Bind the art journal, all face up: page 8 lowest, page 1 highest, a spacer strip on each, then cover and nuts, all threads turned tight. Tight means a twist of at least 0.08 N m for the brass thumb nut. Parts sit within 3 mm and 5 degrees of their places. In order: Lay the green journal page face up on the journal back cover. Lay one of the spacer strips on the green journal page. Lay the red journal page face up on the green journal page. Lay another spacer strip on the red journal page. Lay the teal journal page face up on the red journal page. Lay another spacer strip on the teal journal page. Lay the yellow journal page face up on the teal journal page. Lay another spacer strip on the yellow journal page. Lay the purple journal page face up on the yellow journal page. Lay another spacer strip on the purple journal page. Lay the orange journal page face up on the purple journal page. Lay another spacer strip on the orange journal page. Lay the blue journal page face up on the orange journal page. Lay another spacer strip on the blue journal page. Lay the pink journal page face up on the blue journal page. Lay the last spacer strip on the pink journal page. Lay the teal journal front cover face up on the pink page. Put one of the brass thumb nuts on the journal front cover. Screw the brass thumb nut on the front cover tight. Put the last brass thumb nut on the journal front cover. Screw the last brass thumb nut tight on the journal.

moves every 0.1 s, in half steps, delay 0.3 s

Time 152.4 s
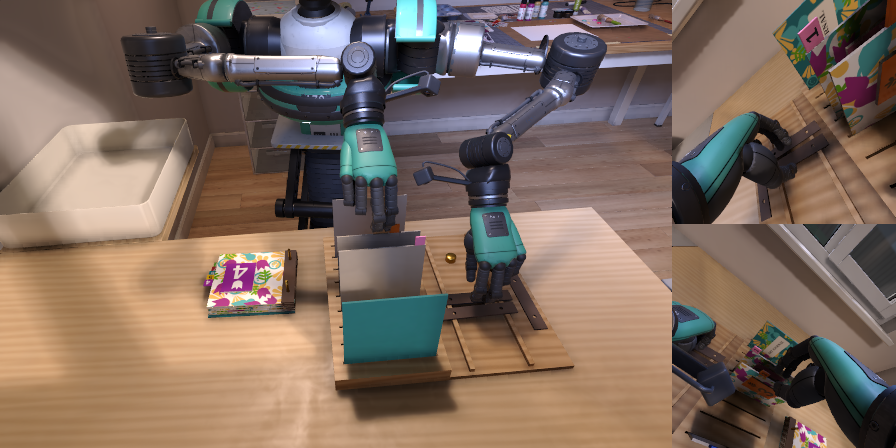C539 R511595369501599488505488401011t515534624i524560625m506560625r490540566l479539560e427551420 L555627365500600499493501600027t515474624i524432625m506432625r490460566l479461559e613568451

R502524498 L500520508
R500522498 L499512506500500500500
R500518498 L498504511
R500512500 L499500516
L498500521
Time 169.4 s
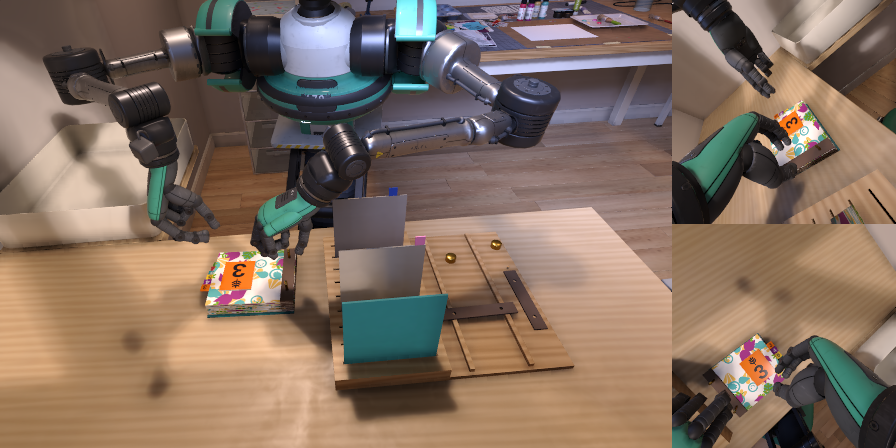C539 R442608385560579511428560464011t515534624i523560625m507560625r490540566l478540559e374564450 L476611379498600500600502505028t515475625i524432625m506432625r490459563l478460557e578569412

R557462508483466516500 L564430482500460500500
R557462508483468514500 L575452480502460500500r500501501l501500501
R555462511483468516500e533470471 L583470478502462500500l501500501
R555462511483466516500e533468472 L589486475500462498500
R557464510483466516500e533466474 L593496474500460498500
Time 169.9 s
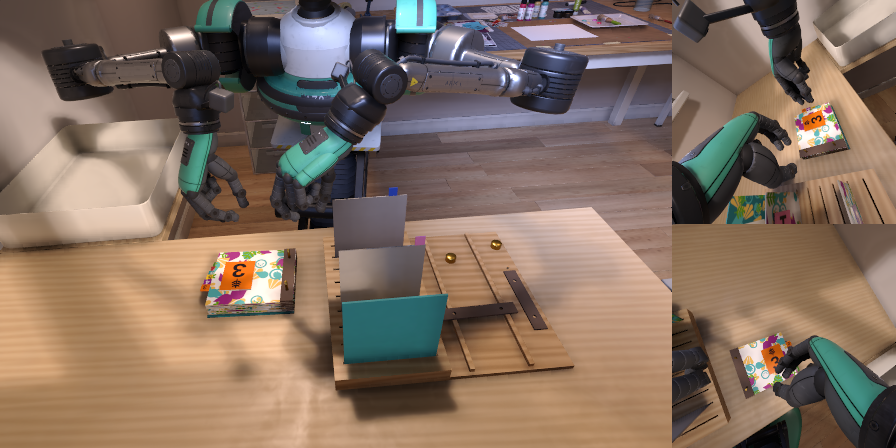C539 R456599387544589513436542436011t515534624i523560625m507560625r490540566l478540559e381559441 L489589375498600499593503537028t515475625i524432625m506432625r490460565l478461559e589560419

R560468512483466514500e537472474 L597502475500460498500
R562470511481468514500e541474473 L597498473500462500500
R568476510481468516500 L595498475500462500500
R573482509483466516500 L595498474500460500500
R580488509483466516500 L595500474500460498500
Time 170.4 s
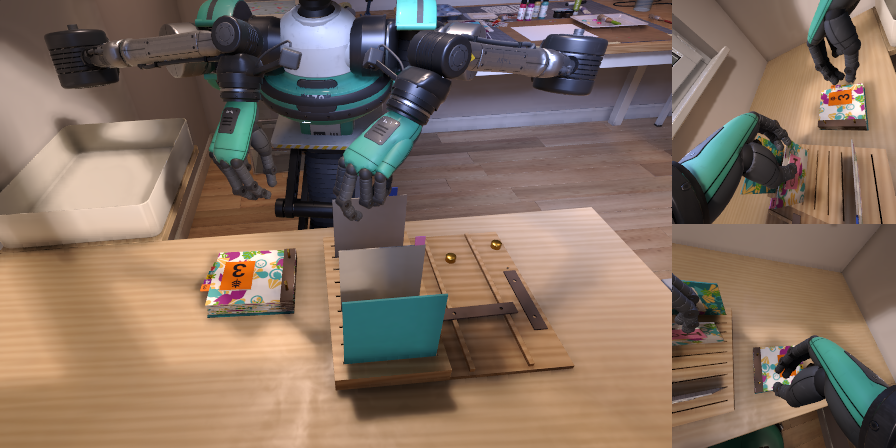C539 R472589390526596509456520413011t515534624i523560625m507560625r490540566l478540559e391551434 L515587368498600498573502569028t515475625i524432625m506432625r490460566l479461560e602560431

R584496511483468516500 L595500474502462498500
R590500509481468514500 L593500474500462498500
R591504507483466514500 L589506475500460498500
R592506509483466516500 L577520479500460498500
R584514509483470514500 L564534482500462500500
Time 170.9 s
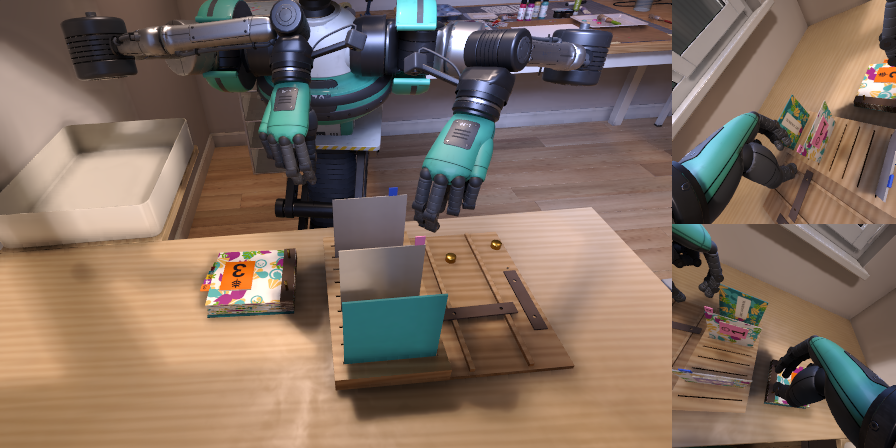C539 R492587392510599499481501402011t515534624i523560625m507560625r490540566l478540559e407545426 L539587362499600498545502589028t515475625i524432625m506432625r490460566l479461560e609561442

R561532507488478509500 L545554488500462500500
R531546503493488506500 L527572492500462500500
R510534500 L512590497500462498500
R502514500 L504602499500466498500e496508493
L498604500500476498500
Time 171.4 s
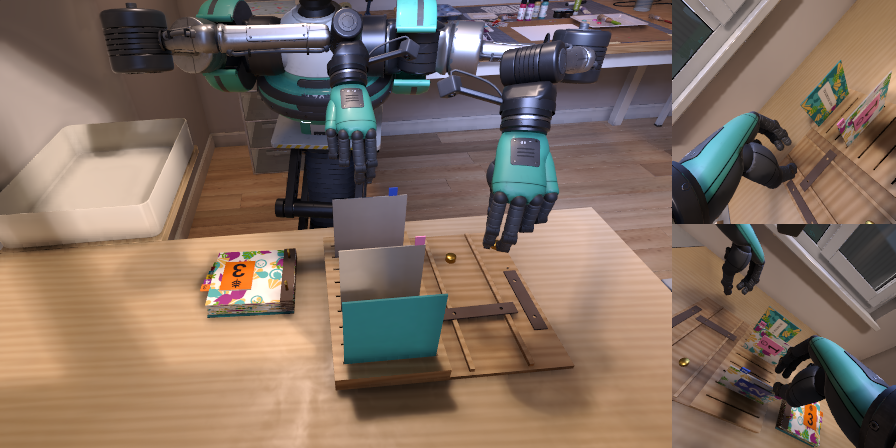C539 R509592393501599489504489401011t515534624i523560625m507560625r490540566l478540559e422544422 L554595358499600498515502599028t515475625i524432625m506432625r490460566l479461560e612564447

L498598500500484500500
L500586502500490500500
L500568502
L500538500
hold
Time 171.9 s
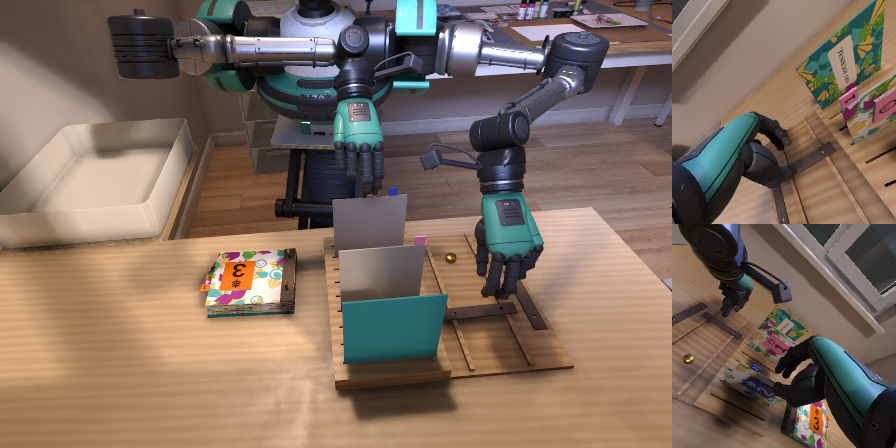C539 R509595392501599488505488401011t515534624i523560625m507560625r490540566l478540559e423545422 L555621357500600499492501600028t515475625i524432625m506432625r490460566l479461560e611567445

hold
hold
R500510502 L500508500
R500518502500498500500 L498518500
R502524500 L498524500
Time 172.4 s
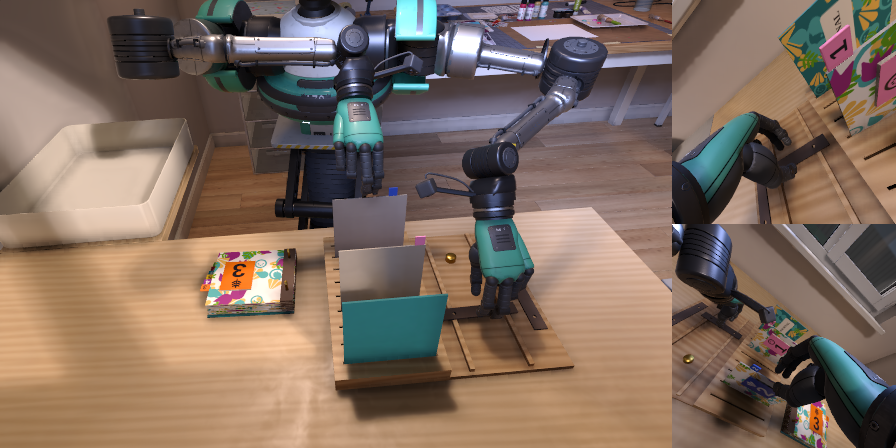C539 R509595392501599488505488401011t515534624i523560625m507560625r490540566l478540559e423545422 L555627357500600498491502600028t515475625i524432625m506432625r490460566l479461560e610568445

R500522498 L500520500500502500500
R500520500 L500518500
R500516500 L500514500
R500508500
R500502500
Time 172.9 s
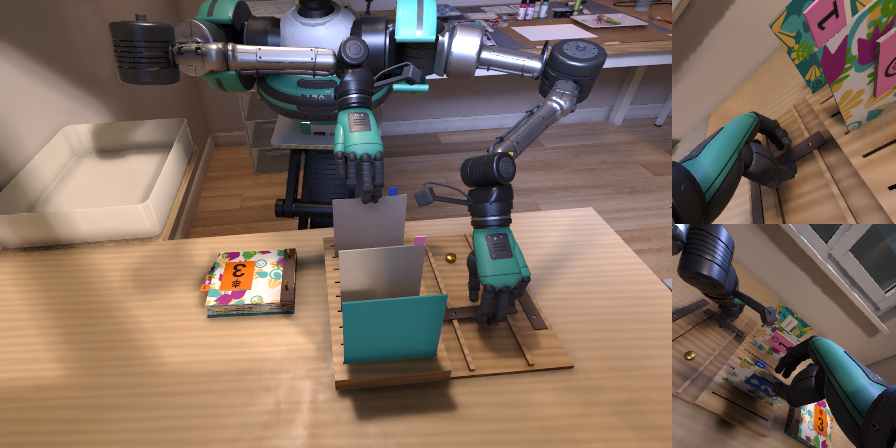C539 R510601392501599488506488401011t515534624i523560625m507560625r490540566l478540559e423547421 L555633357500600499492501600028t515475625i524432625m506432625r490460566l479461560e610569444

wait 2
R500500498t500506500i500496500m500495500 Lt500494500i500504500m500505500
R499500496 L500500500
R499500496i500496500m500494500 Lt500494500i500504500m500505500
Rt500505500i500495500m500494500 Lt500500499i500504500m500501500
R502498498t500505500 Lt500496499i500501500m500502499
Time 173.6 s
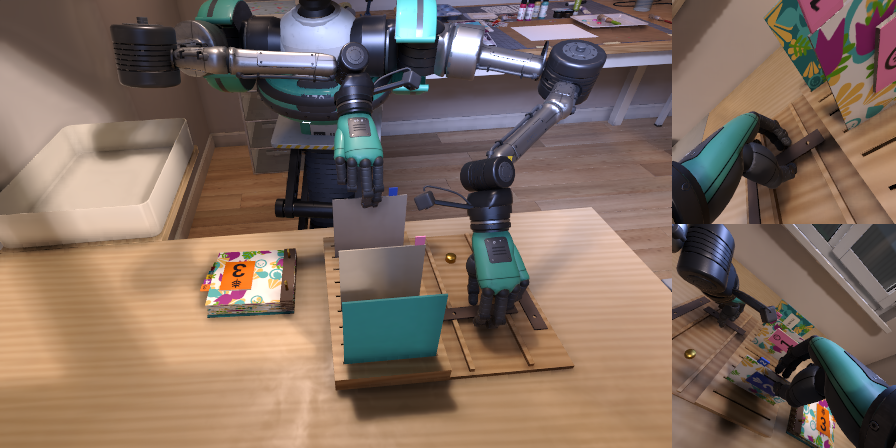C539 R510601392501599488506488401007t515536625i524558625m507558626r490540566l478540559e423548421 L555633357500600498492502600023t515472625i524434625m506435625r490460566l479461560e610570444

R500494500t500500499i500495500m499499499 Lt501490497i500503499m500504498r500500498l500500498
R500482502t501508497i499498499m499496497r500500499 Lt502484496i499504498m500506497r500500497
R497466503t502515494i499496497m499493496r500500497l501500498 Li499506498m500507497l501500497
R484450501t502520493i498494497m499491496 Lt501486496r500500497
R463444500r500500497l501501497 Lr500500497l501500498
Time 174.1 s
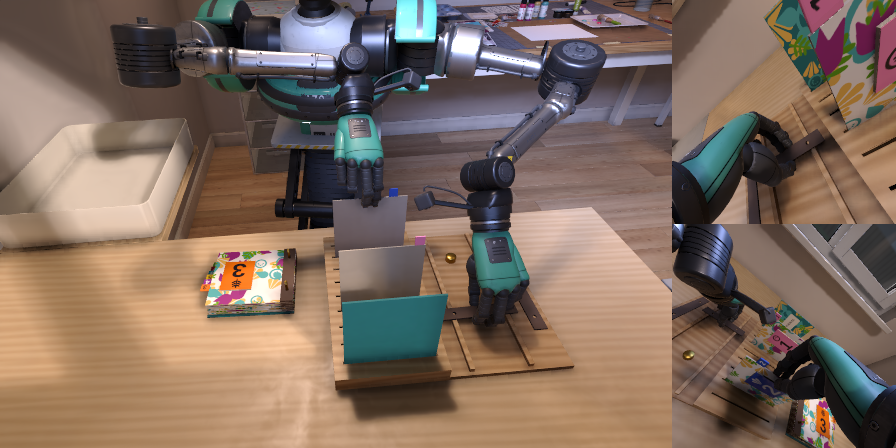C539 R510600392501599488506488401000t515539625i524553626m506553625r490540566l478540559e423547421 L555634357500600499492501600018t515469624i524436625m506437625r491460565l479461558e610570444

R436444497t502517493i498493497r500500497 Ll500500498
R411452495r500500497l500500498 Lr500500497l500500498
R394464494r500500497l500500498
R388474491502500500500 Lr499500497l500499498
R388484485507504496500r500501497l500501498
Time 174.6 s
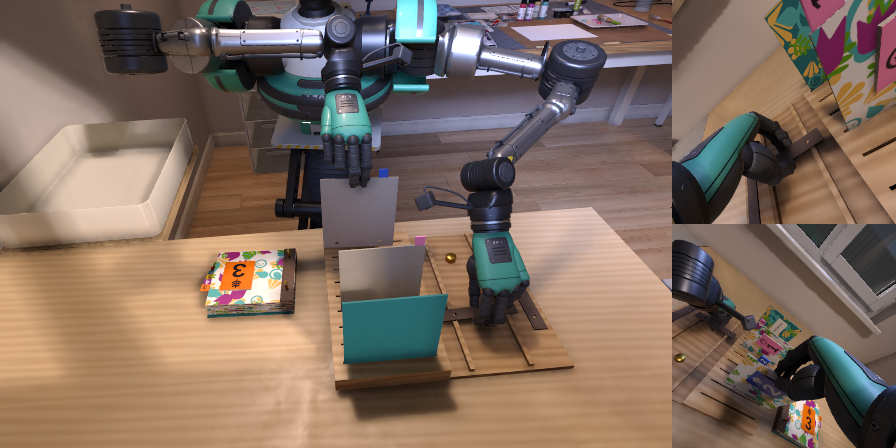C539 R501588391501599488506488401000t515541624i523554625m506553626r490540562l479540556e410543426 L555634357500600499492502600017t515469624i524436625m507437625r491460561l479461555e610570444

R397488477514510491500 L500500502
R422492472521516485500 Lr500499498l500499498
R448494468527520482500t501516494r499501498l500501498 L500498500
R465496469528522480500 L500484500
R467498470528522480500 L502466500r500498499l500499499
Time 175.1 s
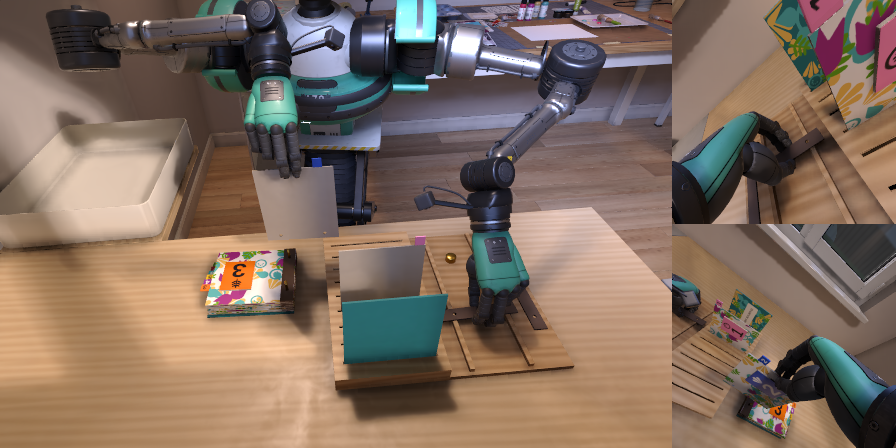C539 R474583388506600494501494400000t515541624i523554625m506553626r491541558l479541553e388547438 L555634357500600498492502600017t515469624i524436625m507437625r490460558l479460553e610570444

R467500472528520480500r500502499 L506440501
R465500473528520480500 L508418500500504500500
R466504475526522480500 L508400500502510500500
R464506477524522480500 L506390501502516498500
R464512477524524480500 L502386502503526497500
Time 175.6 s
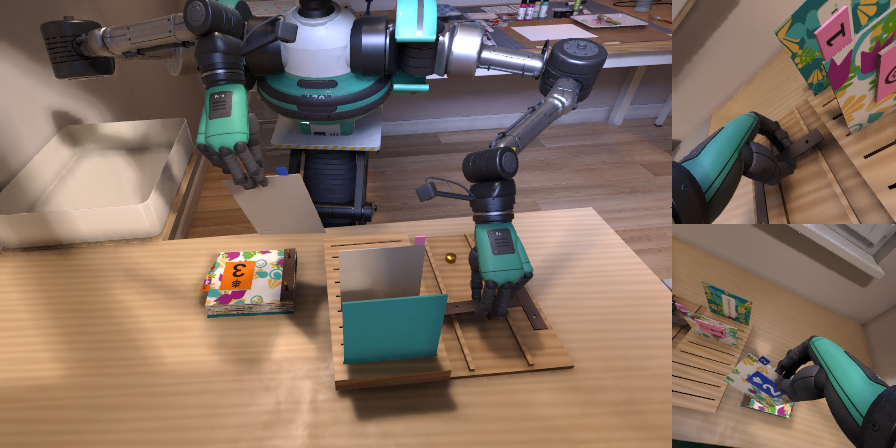C539 R465583381525595516484521403000t515541624i523554625m506553626r490542556l478542551e385551439 L556625357500600498492502600017t515469624i524436625m507437625r490458556l478458551e611567446

R461516480524524478500 L496390501505534497500
R461520482524524478500 L484402501505538495500e492476483
R462520484524524478500 L466418503505538495500
R462522486524524478500 L446440507505538495500
R463524488524524478500 L430462509505538497500
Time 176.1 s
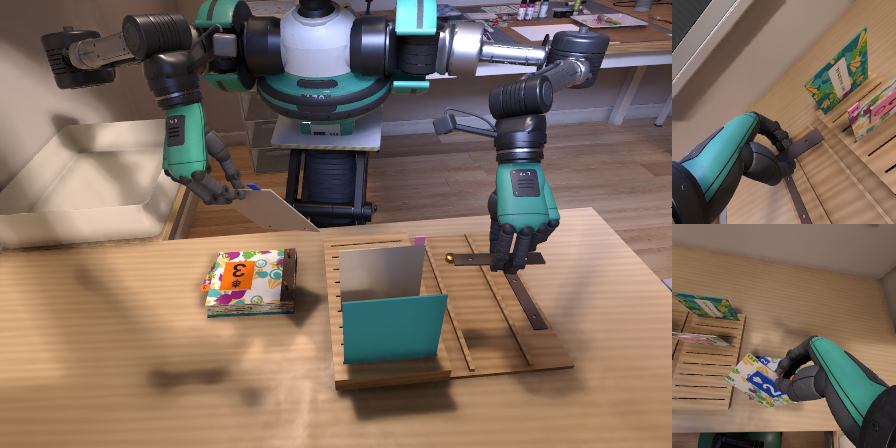C539 R456585376546584529472545415000t515541624i523554625m506553626r490543556l478542551e382556441 L556598358502600501513499599017t515469624i524436625m507437625r490458556l478458551e611563446

R463528492524524478500 L416482510505538497500
R466530493524524478500 L406494512505538495500
R467534497524524478500 L401500513505540495500
R467536499524524478500 L400500511505540497500e456486446
R470538502524524478500 L401500513505538497500
